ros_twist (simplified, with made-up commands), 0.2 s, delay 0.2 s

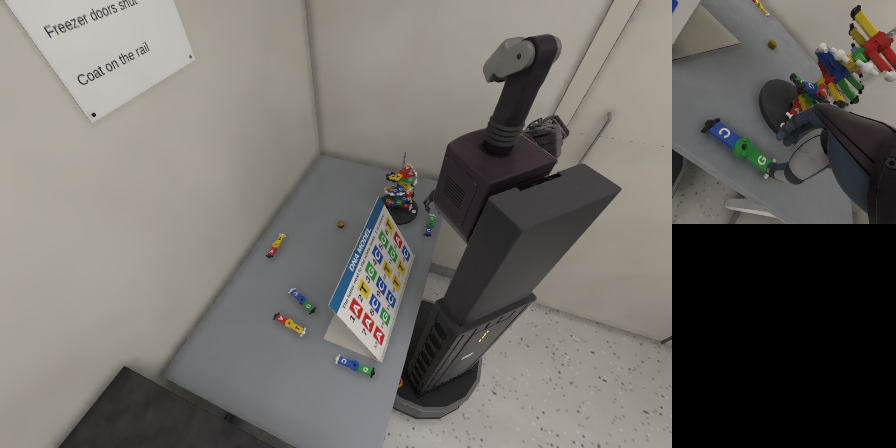R 314 -140 822, 0 0 -100, 71 71 0, 30, tips 12 18 104, 19 60 105, 5 61 105, -8 34 56, -18 33 50. Base. Camera -345 513 1752, 62 -22 -76, -38 -92 -5

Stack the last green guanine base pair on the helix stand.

twist: {linear: {x: -0.002, y: 0.004, z: -0.107}, angular: {x: 0.00, y: 0.00, z: 0.00}}
gripper: {position: 0.030}
thumb: {thumb_x: 0.000, thumb_y: 0.000, thumb_z: 0.000}
index: {index_x: 0.000, index_y: 0.000, index_z: 0.000}
middle: {middle_x: 0.000, middle_y: 0.000, middle_z: 0.000}
ring: {ring_x: 0.000, ring_y: 0.000, ring_z: 0.000}
little: {little_x: 0.000, little_y: 0.000, little_z: 0.000}
cmd_vel: {linear: {x: 0.000, y: 0.000}, angular: {z: 0.00}}
